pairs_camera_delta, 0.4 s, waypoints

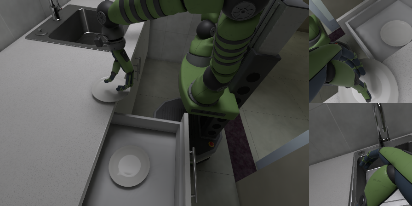R -176 -502 801, -38 93 0, -91 -37 17, 118, tips 15 -28 141, 23 110 144, 6 110 144. L -169 -80 652, -51 59 63, -84 -51 -20, 41, tips 15 -13 146, 23 -69 143, 6 -69 144. Camera 1417, 10 -64 -76

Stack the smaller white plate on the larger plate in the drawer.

R: position x=+0 y=+0 z=+0 rotation rx=+0.0 ry=+0.0 rz=+0.0 | L: position x=+27 y=+0 z=-1 rotation rx=+2.9 ry=-4.1 rz=+2.5 grip=+1 thumb thumb_x=+1 thumb_y=+1 thumb_z=+0 index index_x=+0 index_y=+0 index_z=+0 middle middle_x=+0 middle_y=+0 middle_z=+0
